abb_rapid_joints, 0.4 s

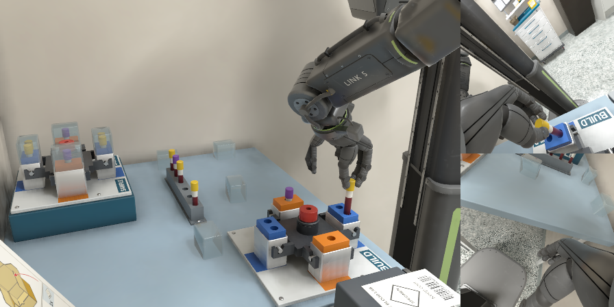R joints -51 12 -14 120 3 -51 22, 118 -128 838, -39 22 -90, 92 1 -39, 81, tips 13 -10 103, 18 89 104, 3 90 105, -11 90 102, -24 88 86. L joints 35 78 -87 127 89 -61 -105, 172 256 963, 0 -1 -100, 81 59 -1, 9, tips 12 -27 104, 20 -47 105, 5 -49 105, -9 -36 47, -18 -35 42. Torso joints 919. Base. Camera 383 956 1287, 1 -93 -36, -100 -1 0
T_ROB_R: MoveAbsJ [-51.3,11.9,-13.7,120.0,3.0,-51.0,21.7], vmax, fine, tool0;
T_ROB_R: g_MoveTo 80.6;
T_ROB_R: Set_thumb [12.6,-10.4,103.3];
T_ROB_R: Set_index [17.7,89.0,104.3];
T_ROB_R: Set_middle [3.3,89.6,105.3];
T_ROB_R: Set_ring [-10.5,89.9,102.2];
T_ROB_R: Set_little [-23.6,87.9,85.7];
T_ROB_L: MoveAbsJ [34.8,78.2,-86.5,127.1,89.4,-61.3,-105.0], vmax, fine, tool0;
T_ROB_L: g_MoveTo 8.8;
T_ROB_L: Set_thumb [12.0,-26.7,104.1];
T_ROB_L: Set_index [20.0,-47.4,105.0];
T_ROB_L: Set_middle [4.6,-48.7,104.7];
T_ROB_L: Set_ring [-8.7,-36.2,47.2];
T_ROB_L: Set_little [-18.5,-34.8,42.3];
Set_torso [919.2];
Set_base [0.0,0.0,0.0];

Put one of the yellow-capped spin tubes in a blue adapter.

T_ROB_R: Set_thumb [12.5,-10.3,103.3];
T_ROB_L: MoveAbsJ [32.3,74.1,-87.8,121.0,87.8,-58.6,-107.2], vmax, fine, tool0;
T_ROB_L: g_MoveTo 0.0;
T_ROB_L: Set_thumb [13.0,-36.7,102.1];
T_ROB_L: Set_index [19.4,-44.3,104.0];
T_ROB_L: Set_middle [4.5,-42.5,101.7];
T_ROB_L: Set_ring [-8.9,-35.5,46.9];
T_ROB_L: Set_little [-18.2,-34.8,42.2];
